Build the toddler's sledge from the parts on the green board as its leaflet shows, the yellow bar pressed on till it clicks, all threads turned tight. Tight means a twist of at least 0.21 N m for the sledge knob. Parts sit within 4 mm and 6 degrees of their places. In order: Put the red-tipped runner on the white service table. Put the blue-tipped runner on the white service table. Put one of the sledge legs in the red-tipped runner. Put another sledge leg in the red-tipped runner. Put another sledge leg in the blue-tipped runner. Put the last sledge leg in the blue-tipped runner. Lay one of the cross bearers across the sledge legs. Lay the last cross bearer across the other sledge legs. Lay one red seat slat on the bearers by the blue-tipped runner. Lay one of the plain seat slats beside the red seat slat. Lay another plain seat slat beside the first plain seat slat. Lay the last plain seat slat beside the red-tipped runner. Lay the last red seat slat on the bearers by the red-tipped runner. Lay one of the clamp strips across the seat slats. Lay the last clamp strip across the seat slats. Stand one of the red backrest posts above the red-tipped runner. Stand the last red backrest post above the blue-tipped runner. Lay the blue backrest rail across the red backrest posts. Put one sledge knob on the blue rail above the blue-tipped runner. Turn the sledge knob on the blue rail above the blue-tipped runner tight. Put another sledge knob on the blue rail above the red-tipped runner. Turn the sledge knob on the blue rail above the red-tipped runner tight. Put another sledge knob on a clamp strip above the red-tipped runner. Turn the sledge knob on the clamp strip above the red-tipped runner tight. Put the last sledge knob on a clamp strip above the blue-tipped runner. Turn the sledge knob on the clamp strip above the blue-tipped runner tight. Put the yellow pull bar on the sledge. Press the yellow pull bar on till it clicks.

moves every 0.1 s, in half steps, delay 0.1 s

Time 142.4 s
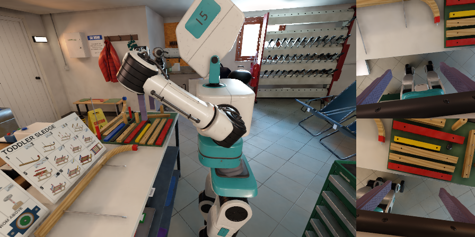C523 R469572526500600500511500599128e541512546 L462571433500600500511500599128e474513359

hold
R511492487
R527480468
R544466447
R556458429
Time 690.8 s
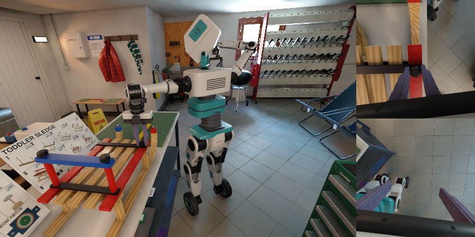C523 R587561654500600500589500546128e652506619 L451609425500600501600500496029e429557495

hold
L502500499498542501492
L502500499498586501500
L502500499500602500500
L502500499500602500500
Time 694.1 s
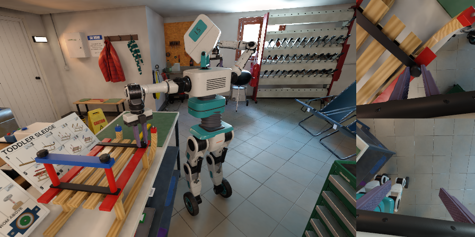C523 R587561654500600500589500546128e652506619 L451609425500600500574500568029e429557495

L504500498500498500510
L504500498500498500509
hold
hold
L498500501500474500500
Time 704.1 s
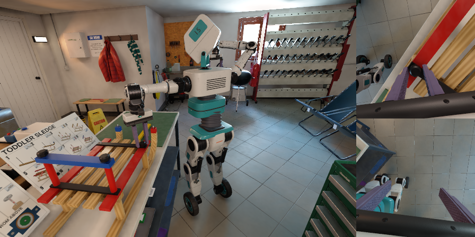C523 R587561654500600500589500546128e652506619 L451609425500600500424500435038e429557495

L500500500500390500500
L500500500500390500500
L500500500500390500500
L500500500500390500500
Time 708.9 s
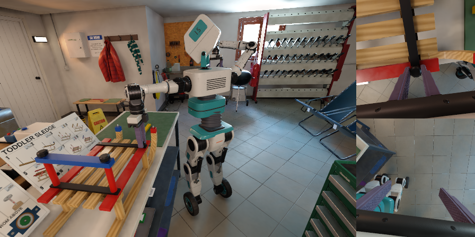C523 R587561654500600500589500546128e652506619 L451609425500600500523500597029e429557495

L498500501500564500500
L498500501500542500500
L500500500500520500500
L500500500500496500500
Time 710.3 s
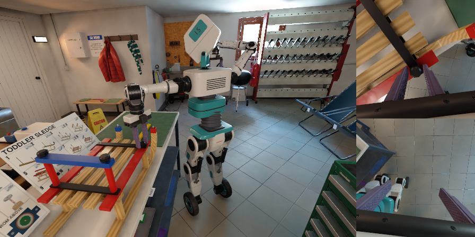C523 R587561654500600500589500546128e652506619 L451609425500600500557500582040e429557495

L500440500
L500434500
L500444500
L500470500
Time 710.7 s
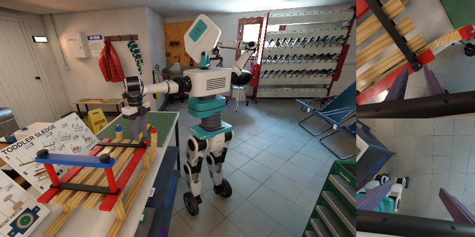C523 R587561654500600500589500546128e652506619 L451597425501600500557500582040e431557492

hold
hold
hold
hold
L492506527
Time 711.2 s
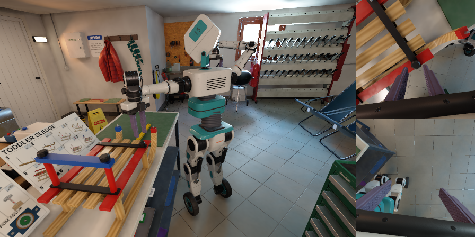C523 R587561654500600500589500546128e652506619 L451595425500600500557500582040e431557491

L481512560
L469516588500498500500
L463520606
L462524613e468458638
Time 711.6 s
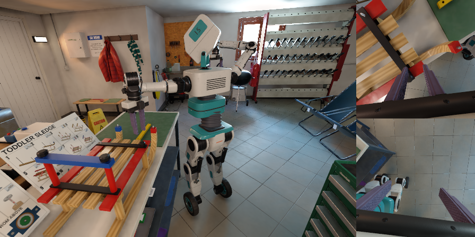C523 R587561654500600500589500546128e652506619 L446598440499600500556500583040e425554504

L463522615501498497500e484446641
L463520615
L465520614
L465522614502498499500
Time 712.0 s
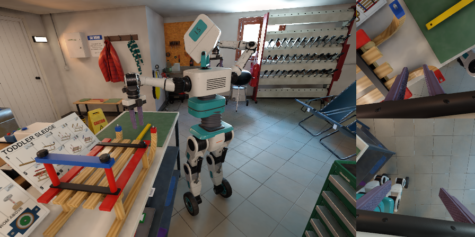C523 R587561654500600500589500546128e652506619 L438603466500600500556500583040e421546535

L463522615
L462522613502498499500
L462522613
L462522613502498499500
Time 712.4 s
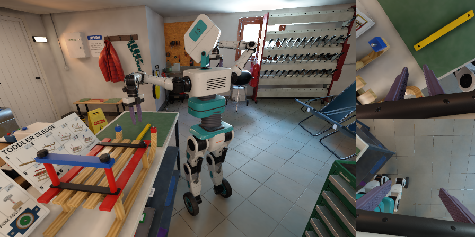C523 R587561654500600500589500546128e652506619 L430608491500600500554500584040e428547563

L462522613e563532600
L463522615
L462522613503498501500
L462522613
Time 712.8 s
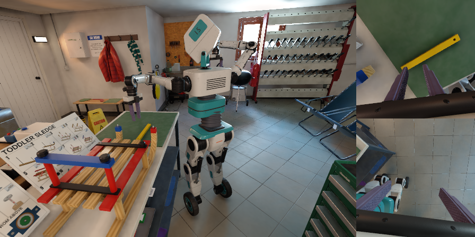C523 R587561654500600500589500546128e652506619 L422613517501600500553500585040e442554586

L462522613
L462522613500498500500
L463522615
L462522613503498501500
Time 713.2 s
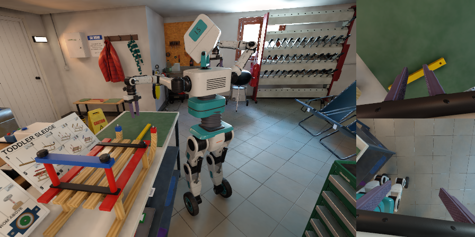C523 R587561654500600500589500546128e652506619 L413618542501600499552501585040e459559599

L462522613
L462524613503498501500
L462522613
L462522613501498502500
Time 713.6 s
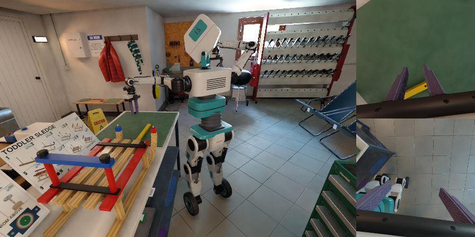C523 R587561654500600500589500546128e652506619 L405623568501600500551500586040e470562604

L461522611
L459522612503498501500
L459522612e482498494
L459522612503498501500
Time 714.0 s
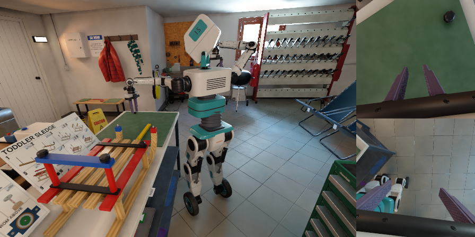C523 R587561654500600500589500546128e652506619 L397628593501600499550500587040e472564605

L459518612
L460518603502498504500
L463518593
L468514580503498501500
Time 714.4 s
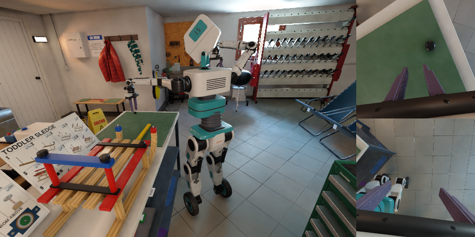C523 R587561654500600500589500546128e652506619 L390633617501600499549501587040e464565601

L471512566
L478506541
L487502516
hold
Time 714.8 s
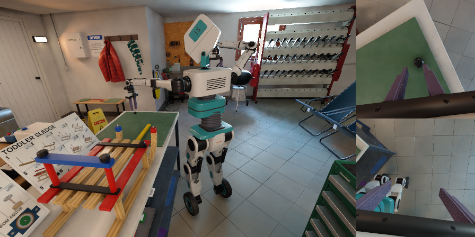C523 R586561654500600500589500546128e652506619 L386635630501600499548500588040e451565594

hold
hold
hold
hold
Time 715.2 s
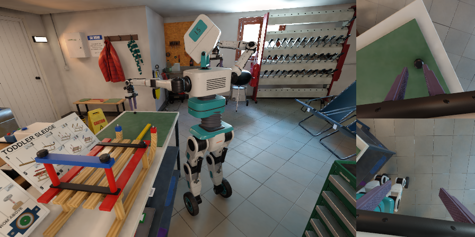C523 R587561654500600500589500546128e652506619 L385635630500600500548500588040e451565593

L497498497
hold
hold
L501504502
L502520510
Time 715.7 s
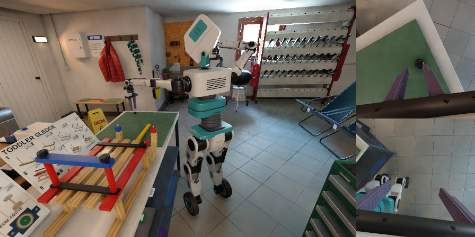C523 R587561654500600500589500546128e652506619 L385635629500600500548500588040e450565593

L503536518500504500500
L503538514
L501532508
L502530506
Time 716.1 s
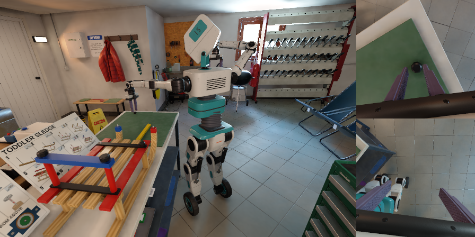C523 R587561654500600500589500546128e652506619 L385641632500600500550500587040e448568590

L501528502
L498516501
hold
hold
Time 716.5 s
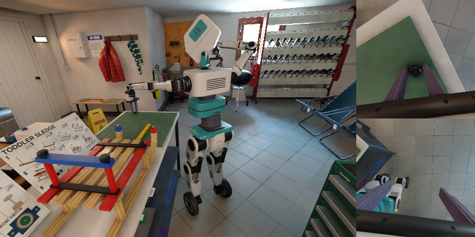C523 R587561654500600500589500546128e652506619 L386647633500600500550500587040e445570588

L500500500500500500460
hold
hold
hold
hold
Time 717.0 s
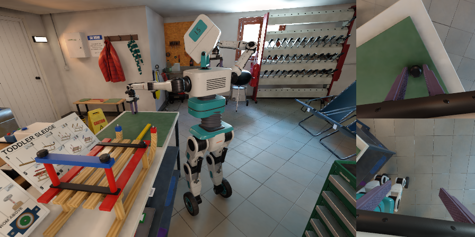C523 R587561654500600500589500546128e652506619 L386647633500600500550500587029e445570588

hold
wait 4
L503500501
hold
hold
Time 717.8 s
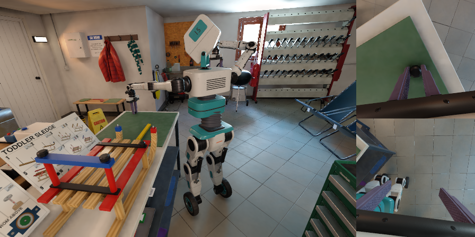C523 R587561654500600500589500546128e652506619 L386647633500600500550500587029e446570588

hold
L500476500
L500454500
L501448502
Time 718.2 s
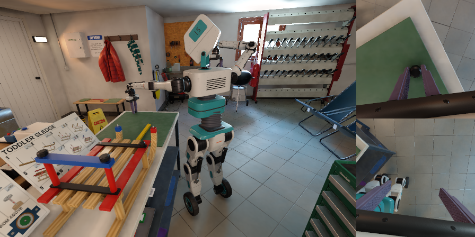C523 R586561654500600500589500546128e652506619 L386643633500600500550500587029e447570589

L500454500
L500474500
L500492500
hold
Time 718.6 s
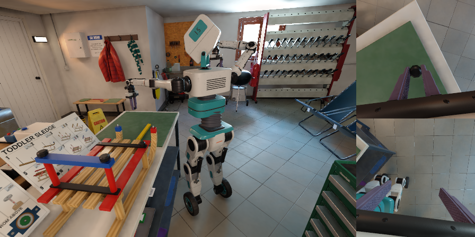C523 R587561654500600500589500546128e652506619 L386635633500600500550500587029e448565591

hold
L499484472500484500500
L501468444500466500500e553486541
L506454424500454500500
L508446408497446499500
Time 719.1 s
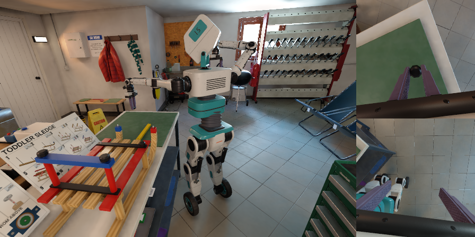C523 R587561654500600500589500546128e652506619 L385632627500600501538499592029e454564596

L505444403497442499500
L505444403497442499500
L505444401497442499500
L504444403497442499500
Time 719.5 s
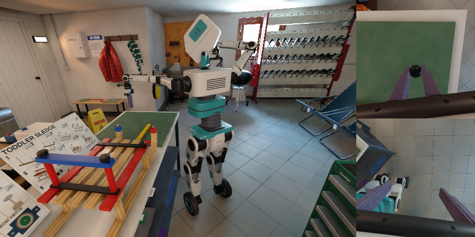C523 R587561654500600500589500546128e652506619 L387620606500600501496499600029e462560600

L504442403497442499500e486468493
L504444403499442498500e487466490
L503448402500440500500
L503454402499440498500e477464481
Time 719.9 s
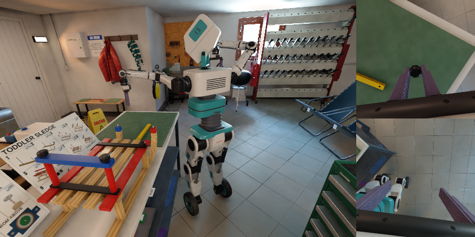C523 R587561654500600500589500546128e652506619 L387607584500600501453499588029e460553599

L504464403497442499500e476458479
L504472403497444499500e473470476
L504482403500444500500
L502490404500442500500
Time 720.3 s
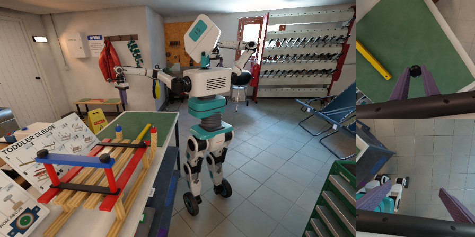C523 R587561654500600500589500546128e652507619 L388598560500600501416500554029e453545593

L502496404497442499500
L504498403497444499500
L504498403498442501500e465482462
L504500405500442500500e467468457
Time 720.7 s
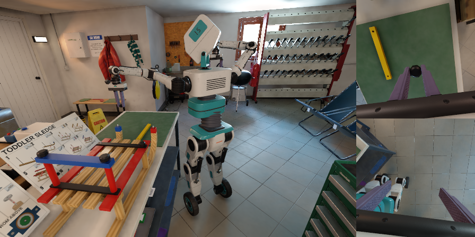C523 R587561654500600500589500546128e652507619 L389597541500600500402500518029e446546587

L504500405500444500500e462480451
L502500404498444501500e459496448
L502500404498442501500
L504500403498442501500
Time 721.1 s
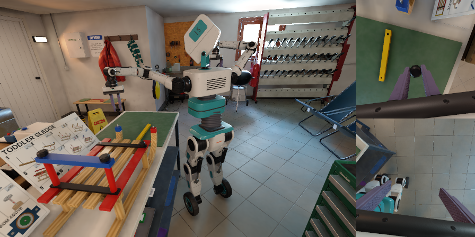C523 R587561654500600500589500546128e652506619 L389597520500600501404500473029e437541576

L504500403498444501500
L504500403500444500500
L504500403501442502500
L502500404499442503500
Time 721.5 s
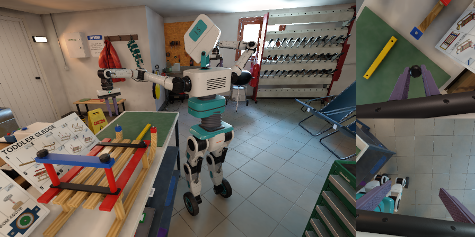C523 R587561654500600500589500546128e652506619 L390598498501600501425501434029e428542561

L502500404498444501500
L504500403498444501500e484500418
L504500403498442501500e489500416
L504498403498442501500
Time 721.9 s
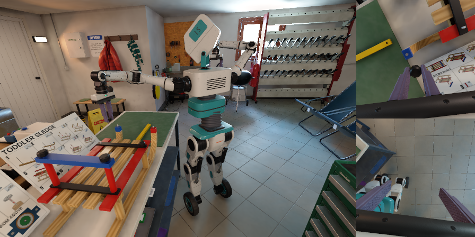C523 R587561654500600500589500546128e652506619 L391598476500600501461501408029e423543543

L502498404498442501500
L503500408499444503500
L502500421499452503500
L501500439499464503500
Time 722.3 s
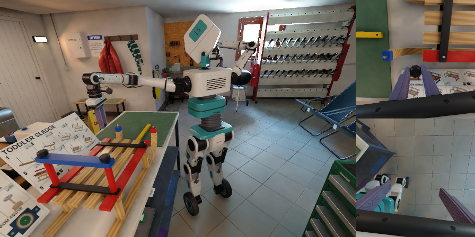C523 R587561654500600500589500546128e652507619 L392598455501600501505501400029e422545522

L500500468498480501500
L500500489
hold
hold
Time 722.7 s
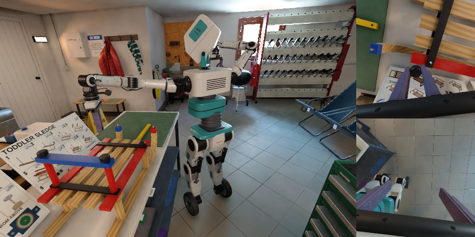C523 R587561654500600500589500546128e652507619 L392598447500600500523500403029e423547513

L504506479
L509512458
L511518454
L508518462
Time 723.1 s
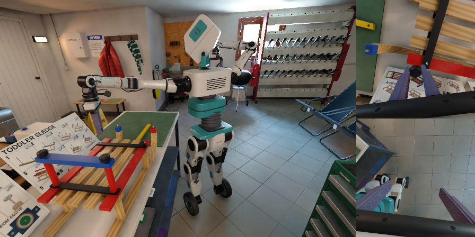C523 R587561654500600500589500546128e652507619 L393599442500600500522500403029e425549508

L504516472
L503514481
L504514488
L501516493
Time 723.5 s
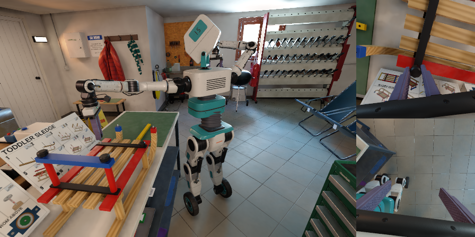C523 R587561654500600500589500546128e652507619 L394603435500600500522500402029e427552501

hold
L500502500
hold
hold
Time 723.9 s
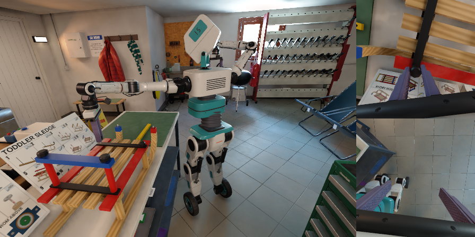C523 R587561654500600500589500546128e652507619 L394605434500600500522500403029e427552501

L500502500
L500506500
L500510500
L500510500
L500510500
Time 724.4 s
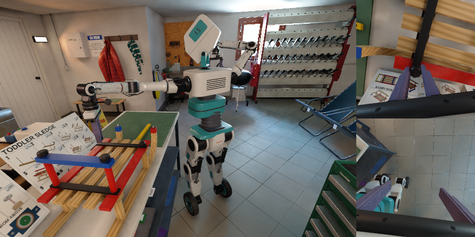C523 R587561654500600500589500546128e652507619 L394606435500600500522500402029e427552501

L500510500
L500510500
L500510500
L500506500
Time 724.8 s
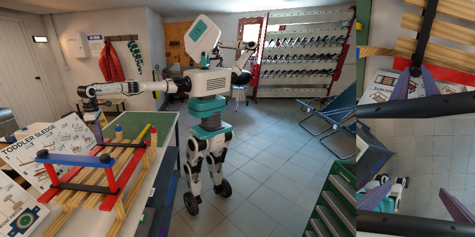C523 R587561654500600500589500546128e652507619 L395609435500600500522500402029e426552502

hold
hold
L500502500
hold
hold
hold
L500500500
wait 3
L500502500500516500500
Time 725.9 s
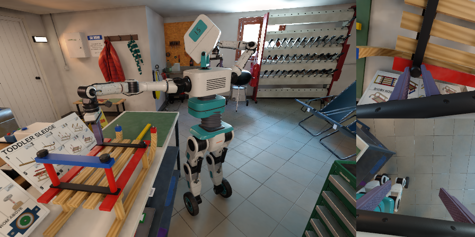C523 R587561654500600500589500546128e652507619 L395609435500600500522500402029e426552502

L499504498500536500500
L499504498500564500500
L499504498500590500500
L500504500500602500500
